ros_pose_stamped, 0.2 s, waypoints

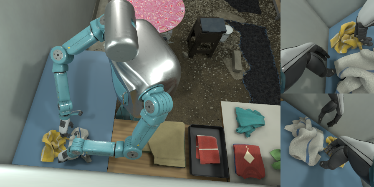R 509 0 53, -1 -1 -100, 78 63 -2, 35, tips 15 22 125, 22 71 126, 4 72 126. L 558 155 75, 1 1 -100, -100 8 -1, 44, tips 15 -17 124, 21 -77 126, 4 -76 125. Base. Camera 247 425 1213, -21 -35 -92, -88 48 2
right_pose: {position: {x: 0.5094, y: -0.0001, z: 0.0528}, orientation: {x: -0.429, y: -0.903, z: 0.007, w: 0.004}}
right_gripper: {position: 0.0345}
right_thumb: {thumb_x: 0.0151, thumb_y: 0.0220, thumb_z: 0.1246}
right_index: {index_x: 0.0215, index_y: 0.0714, index_z: 0.1258}
right_middle: {middle_x: 0.0039, middle_y: 0.0717, middle_z: 0.1256}
left_pose: {position: {x: 0.5576, y: 0.1546, z: 0.0750}, orientation: {x: -0.678, y: 0.735, z: -0.002, w: 0.007}}
left_gripper: {position: 0.0439}
left_thumb: {thumb_x: 0.0150, thumb_y: -0.0173, thumb_z: 0.1244}
left_index: {index_x: 0.0211, index_y: -0.0765, index_z: 0.1257}
left_middle: {middle_x: 0.0042, middle_y: -0.0760, middle_z: 0.1254}
base: {forward: 0.0000, left: 0.0000, turn_left: 0.000}

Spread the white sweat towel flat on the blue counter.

right_pose: {position: {x: 0.5094, y: -0.0001, z: 0.0478}, orientation: {x: -0.422, y: -0.907, z: 0.007, w: 0.004}}
right_gripper: {position: 0.0350}
right_thumb: {thumb_x: 0.0153, thumb_y: 0.0220, thumb_z: 0.1247}
right_index: {index_x: 0.0215, index_y: 0.0713, index_z: 0.1259}
right_middle: {middle_x: 0.0033, middle_y: 0.0711, middle_z: 0.1254}
left_pose: {position: {x: 0.5683, y: 0.1505, z: 0.0640}, orientation: {x: -0.665, y: 0.746, z: 0.002, w: 0.002}}
left_gripper: {position: 0.0438}
left_thumb: {thumb_x: 0.0152, thumb_y: -0.0174, thumb_z: 0.1244}
left_index: {index_x: 0.0216, index_y: -0.0765, index_z: 0.1258}
left_middle: {middle_x: 0.0043, middle_y: -0.0759, middle_z: 0.1255}
base: {forward: 0.0000, left: -0.0001, turn_left: 0.000}
